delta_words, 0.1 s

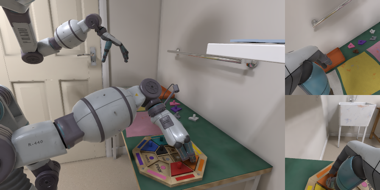R 166 352 443, 51 86 6, 11 1 -99, 0, tips 23 43 153, 24 72 155, 9 55 79. L -172 113 1042, 0 100 0, -96 0 -29, 119, tips 21 14 152, 30 -130 154, 6 -130 154. Base. Camera 1128, 1 31 95, 100 -3 0

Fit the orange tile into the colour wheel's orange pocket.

R right 0 open 1t500499500i500500500m500500501 L right 0 B500500500
